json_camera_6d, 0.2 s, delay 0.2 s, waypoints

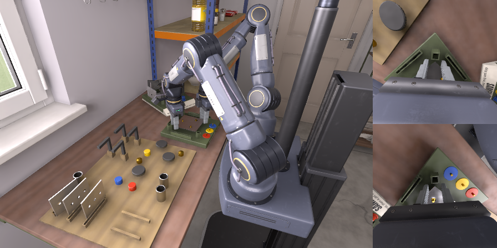R 86 -25 1101, -3 85 53, 36 51 -78, 32. L -55 2 1052, 0 84 55, -36 -51 78, 32. Base. Camera 1482, 2 -84 -54
{"right": {"position": [0.086, -0.025, 1.101], "rotation": [0.931, -0.173, 0.320, 0.363, 0.505, -0.783], "gripper": 0.032}, "left": {"position": [-0.055, 0.002, 1.052], "rotation": [-0.931, 0.200, -0.305, -0.364, -0.510, 0.779], "gripper": 0.032}, "base": [0.000, 0.000, 0.000]}

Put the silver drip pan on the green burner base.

{"right": {"position": [0.078, -0.018, 1.104], "rotation": [0.927, -0.154, 0.341, 0.370, 0.507, -0.778], "gripper": 0.028}, "left": {"position": [-0.045, 0.008, 1.061], "rotation": [-0.931, 0.221, -0.291, -0.365, -0.511, 0.778], "gripper": 0.029}, "base": [0.000, 0.000, 0.000]}
